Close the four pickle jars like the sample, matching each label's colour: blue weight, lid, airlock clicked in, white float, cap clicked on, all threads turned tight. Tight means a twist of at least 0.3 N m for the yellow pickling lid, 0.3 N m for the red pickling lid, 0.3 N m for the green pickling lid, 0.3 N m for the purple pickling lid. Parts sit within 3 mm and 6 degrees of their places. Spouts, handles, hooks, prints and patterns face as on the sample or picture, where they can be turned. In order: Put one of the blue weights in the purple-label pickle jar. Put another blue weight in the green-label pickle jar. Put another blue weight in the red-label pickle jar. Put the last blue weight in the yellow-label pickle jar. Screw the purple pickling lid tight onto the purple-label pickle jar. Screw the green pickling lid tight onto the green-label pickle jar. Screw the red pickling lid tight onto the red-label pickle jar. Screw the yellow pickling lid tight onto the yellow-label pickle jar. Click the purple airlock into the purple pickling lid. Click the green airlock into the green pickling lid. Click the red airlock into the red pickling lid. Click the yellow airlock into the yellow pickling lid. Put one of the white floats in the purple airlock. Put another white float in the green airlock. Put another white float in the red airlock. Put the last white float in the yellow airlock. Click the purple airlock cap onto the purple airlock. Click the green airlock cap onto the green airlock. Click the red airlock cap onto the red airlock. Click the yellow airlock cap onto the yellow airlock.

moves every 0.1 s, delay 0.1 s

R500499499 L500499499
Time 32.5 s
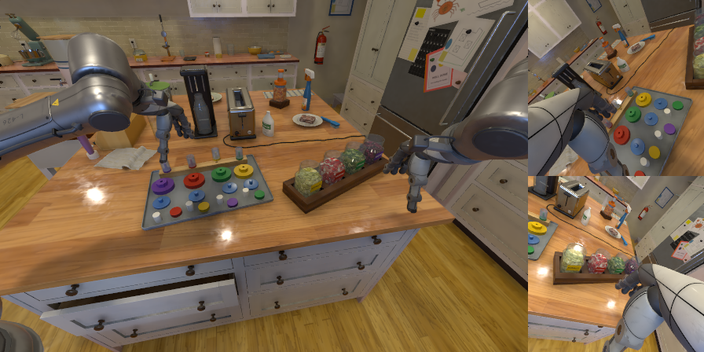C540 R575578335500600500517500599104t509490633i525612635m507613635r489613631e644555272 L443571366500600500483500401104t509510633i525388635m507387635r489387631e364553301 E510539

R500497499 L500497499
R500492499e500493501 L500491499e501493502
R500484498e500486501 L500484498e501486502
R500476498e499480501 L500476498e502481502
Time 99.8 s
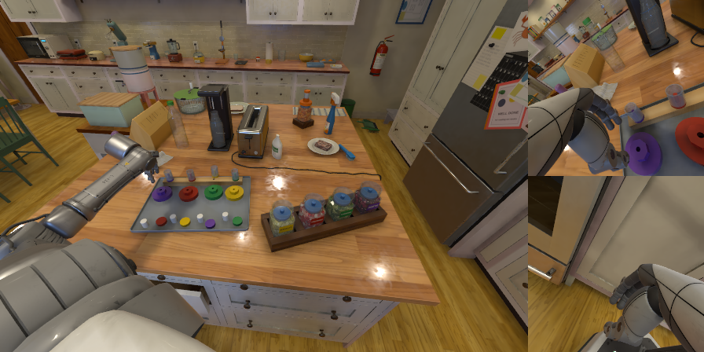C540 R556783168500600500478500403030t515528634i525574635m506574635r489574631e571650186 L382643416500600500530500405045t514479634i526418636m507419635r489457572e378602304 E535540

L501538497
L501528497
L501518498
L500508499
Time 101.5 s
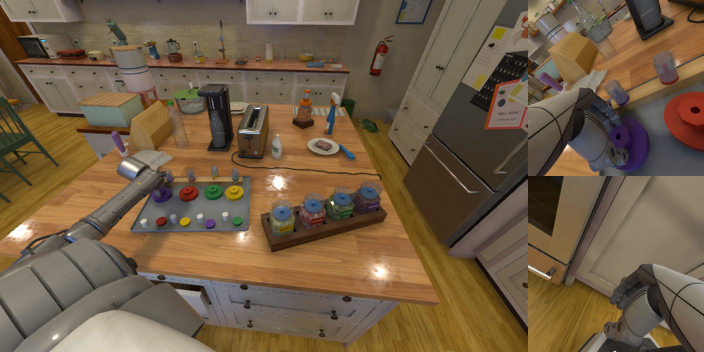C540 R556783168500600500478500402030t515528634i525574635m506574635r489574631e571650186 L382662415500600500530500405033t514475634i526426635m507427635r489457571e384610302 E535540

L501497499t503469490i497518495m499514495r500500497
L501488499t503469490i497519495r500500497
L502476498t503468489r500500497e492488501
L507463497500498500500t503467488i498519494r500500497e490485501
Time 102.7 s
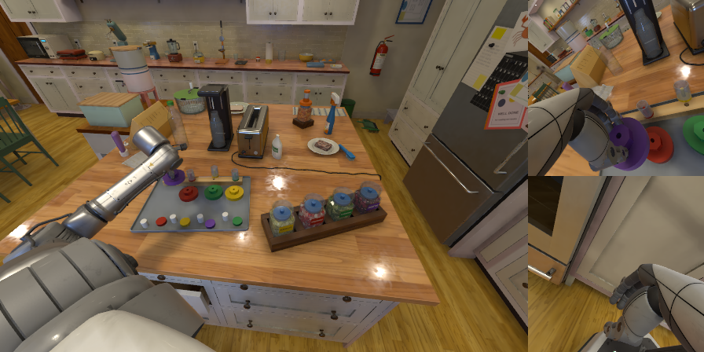C540 R556783168500600500478500402030t515528634i525574635m506574635r489574631e571650186 L409630408499600500545501410030t515473634i526426636m507428635r489454561e383606307 E535540

L547466488500494500500t504459483e516494528
L548466487499494500500t504459483e518492531
L548465488499493499500t504460483e513479534
L548465488499493499500t504460483m499517493e507463536
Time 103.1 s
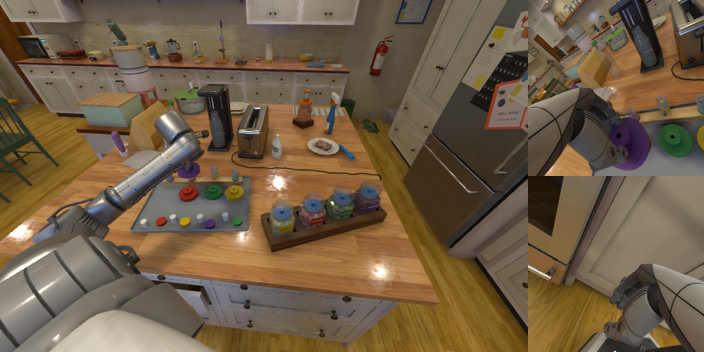C540 R556783168500600500478500403030t515528634i525574635m506574635r489574631e571650186 L428617404499600501553501415030t515473634i526426636m507428635r489453560e389604318 E535540

L544467488499494500500t504460483e505456535
L529478491499496500500t504460484e505470523
Lt504460484
L502497498t504460483
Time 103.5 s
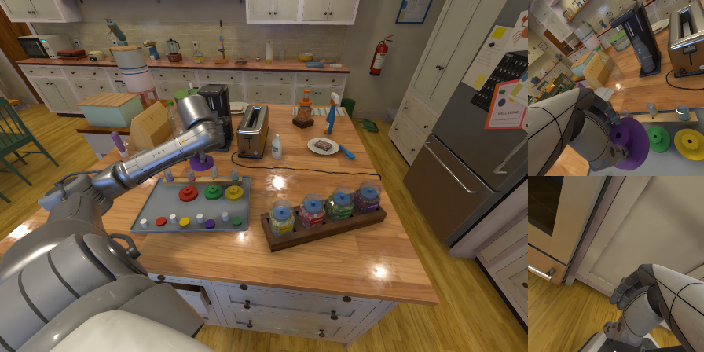C540 R555783168500600500478500403030t515528634i525574635m506574635r489574631e570650186 L442606401499600500559501419030t515473634i526426636m506428635r489453560e391590330 E535540

Lt504460483
Lt504460483
Lt503460483i496525491 B501500494
Lt503460483 B502501484
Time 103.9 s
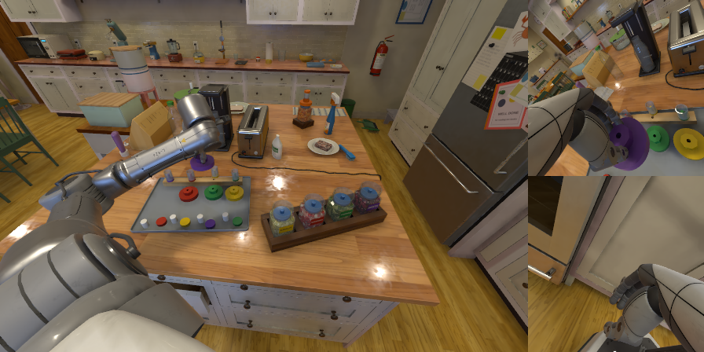C540 R556783168500600500478500402030t515528634i525574635m506574635r489574631e570650187 L442606401500600500559500419030t515473634i526426636m506428635r489453560e392590330 E535540

Lt503460483 B503501472
Lt503460483 B505502461
Lt503460483 B506502450
Lt503460483 B508503440
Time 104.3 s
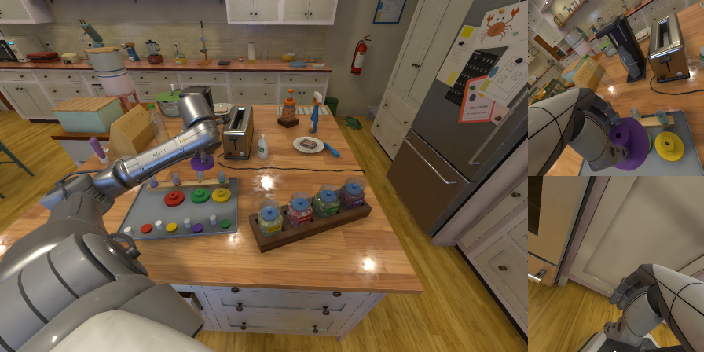C540 R556783168500600500478500403030t515528634i525574635m506574635r489574631e571650188 L442606401500600500559500419030t515473634i525426636m506428635r489453560e390590329 E535540

Lt503460483 B508503432
Lt503460483 B509504426
Lt503460483 B510504422
L500498498t503460483 B511504418
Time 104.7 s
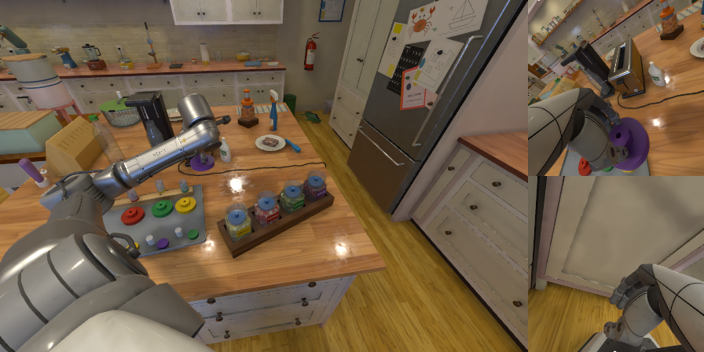C540 R556783168500600500478500403030t515528634i525574635m506574635r489574631e571650188 L442606401500600500559500419030t515473634i525426636m506428635r489453560e388590327 E535540

Lt502460483 B511503416
Lt502460483 B510503417
Lt502460483 B510503418
Lt502460484 B509503422
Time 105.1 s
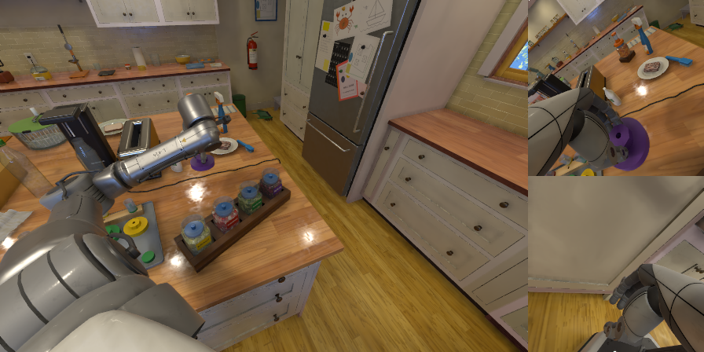C540 R555783167500600500478500403030t515528634i525574635m506574635r489574631e571650188 L442606401499600499559500419030t515473634i525426636m506428635r489453560e388589327 E535540

Lt502460484 B509503428
Lt502460483 B508503436
Lt502460483 B507503445
Lt502460483 B505502455
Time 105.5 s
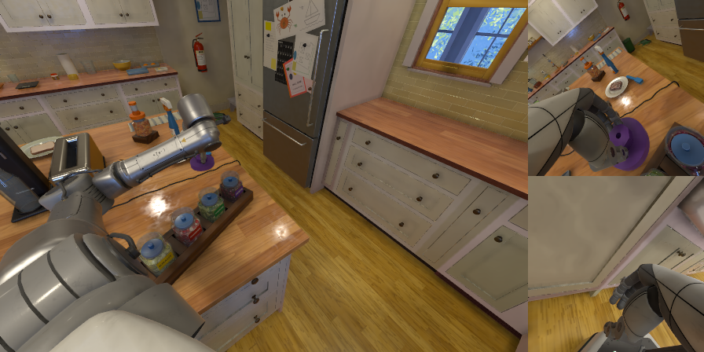C540 R555783167500600500478500402030t515528634i525574635m506574635r489574631e570650188 L442606401499600499559500419030t515473634i525426636m506428635r489453560e389589328 E535540

Lt502460483 B504502465
Lt501460484 B503501477
Lt501460484 B502501489
Lt501460484
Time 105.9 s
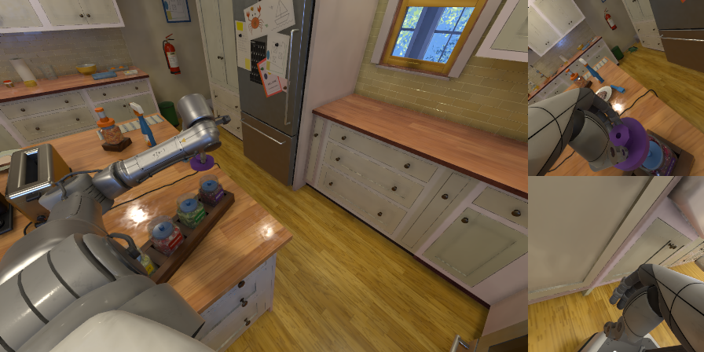C540 R555783167500600500478500402030t515528634i525574635m506574635r489574631e570650187 L442606401499600500559500419030t515473634i525426636m506428635r489453560e391589330 E535540

Lt501460484
Lt501460484
Lt501460484
Lt501460484
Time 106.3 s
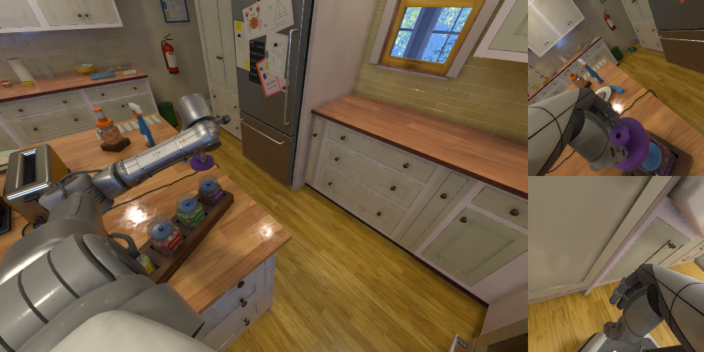C540 R556783168500600500478500402030t515528634i525574635m506574635r489574631e570650187 L442606401500600500559500419030t515473634i525426636m506428635r489453560e392590331 E535540

Lt501460484
Lt501460484
Lt500460484
Lt500460484
Lt500460484
L501501499t500460484m501516494
L502506499500498500500t500460484e497493501
L503510500500497500500t500460484e495489501
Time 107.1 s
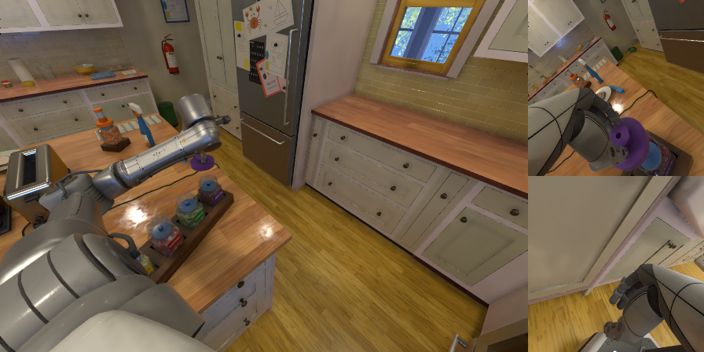C540 R555783168500600500478500402030t515528634i525574635m506574635r489574631e570650187 L442607401500600500559500419030t515473634i526426636m506428635r489453560e392590331 E535540

L503509500501497499500t500460484e496489501
L502507499t500460484e497493500
Lt500460484
Lt500460484
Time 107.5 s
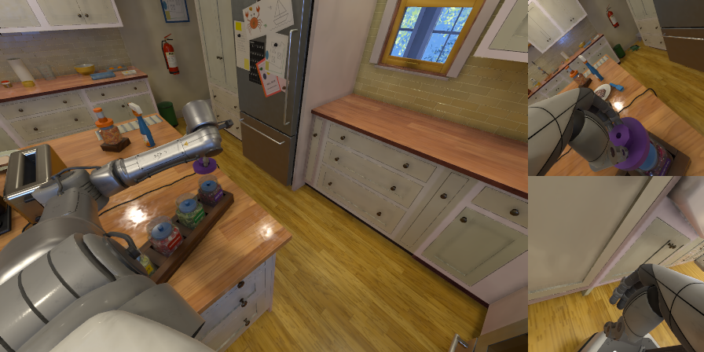C540 R555783168500600500478500403030t515528634i525574635m506574635r489574631e570650187 L443611401500600500562500421030t515473634i526426636m507427635r489453560e390586331 E535540

L501498499t500460484
Lt500460484
L500505498t500460484e498497499
L500522498500500501500t500461484e493493496
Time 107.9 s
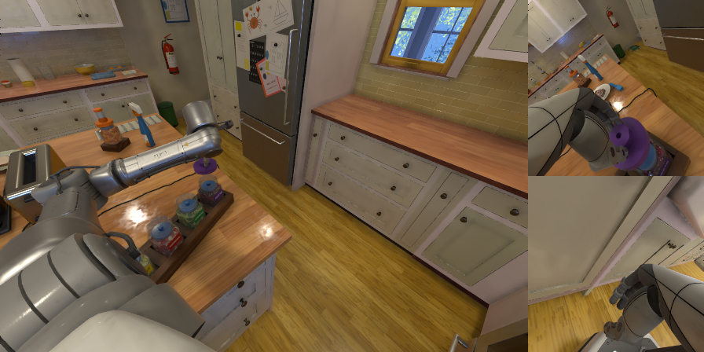C540 R556783168500600500478500402030t515528634i525574635m506574635r489574631e570650186 L443611402500600500562500421030t515473634i526426636m507427635r489453560e390586331 E535540

L500534497t500461484e491488496
L499534498t500461484e492490496
L499524498t500460484
L500515498t500460484
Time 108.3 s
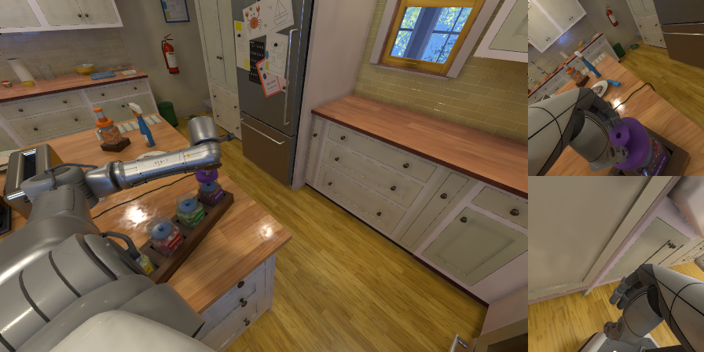C540 R556783168500600500478500402030t515528634i525574635m506574635r489574631e570650187 L443623401499600500562500421030t515473634i526426636m507427635r489453560e387582329 E535540

L501510498t500461484
L501507498t500461484
L500505498t500461484
Lt499461484
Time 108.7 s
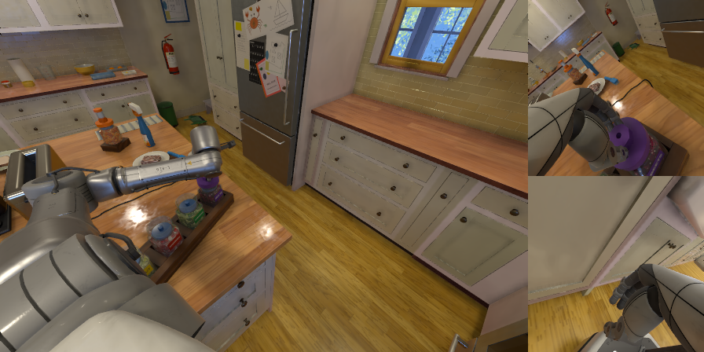C540 R555783168500600500478500403030t515528634i525574635m506574635r489574631e570650187 L443628401499600500562500421030t515473634i526426636m507427635r489453560e387584329 E535540

L501501499t500461484
Lt499461484
Lt500460484
L501500499500508500500t499460484
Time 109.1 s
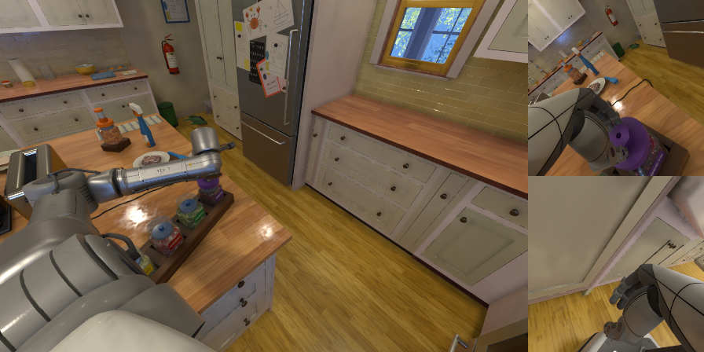C540 R556783168500600500478500403030t515528634i525574635m506574635r489574631e570650187 L443629402499600500562501421030t515473634i526426636m508428635r489453560e387585329 E535540

L501500499499527500500t499460484
L500499499499545500500t499461484
L500499498500553500500t499460484e467459472
L501499498500554499500t499460484
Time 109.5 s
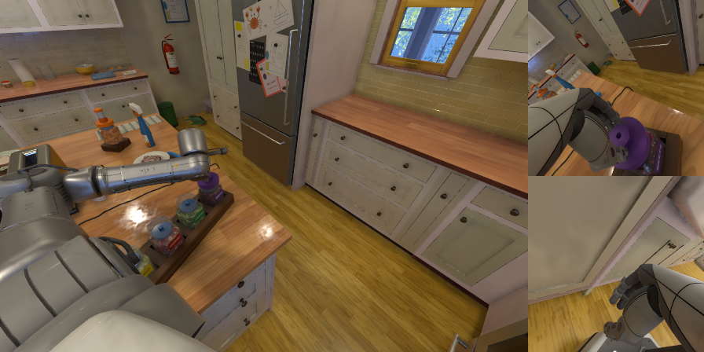C540 R556783168500600500478500403030t515528634i525574635m506574635r489574631e570650187 L443629402499600500524500403030t515473634i526426636m508428635r489453560e380578323 E535540

L501499499500553499500t499460484
L501499498500551499500t499461484
L501500498500545499500t499460484
L501500498500539500500t499461484
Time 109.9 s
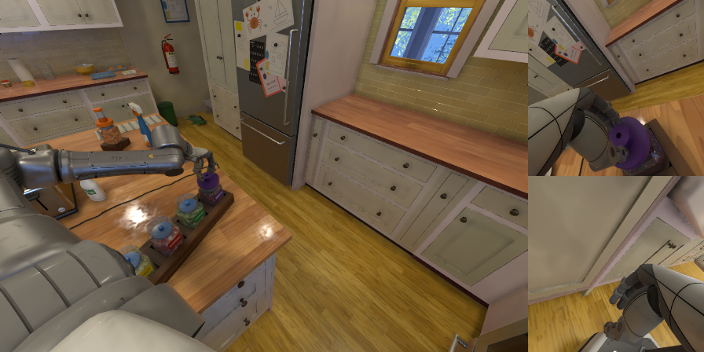C540 R556783168500600500478500402030t515528634i525574635m506574635r489574631e571650187 L443629402499600500453500411030t515473634i526426636m507428635r489453560e373560316 E535540

L500499499500535500500t499460484e514464516
L500499499500534500500t499461484e507501510
L501499498500535500500t499461484e501538506
L500499498499539500500t499460484
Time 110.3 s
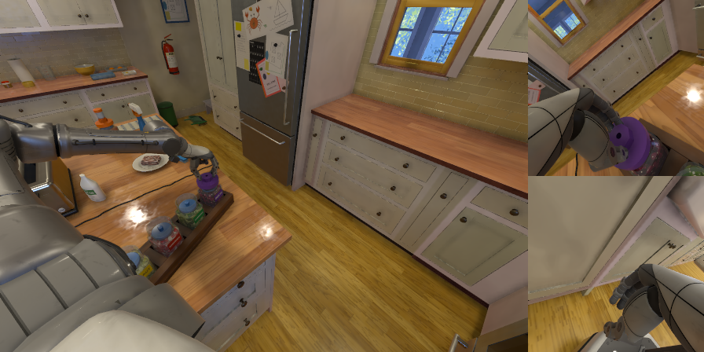C540 R555783168500600500478500403030t515528634i525574635m506574635r489574631e570650187 L443629402500600500417500445030t515473634i526426636m508428635r489453560e376547321 E535540

L501499498499545500500t499460484
L502499498500551500500t499461484
L502499498500553501500t499460484
L502500498500554501500t499460484e541524538
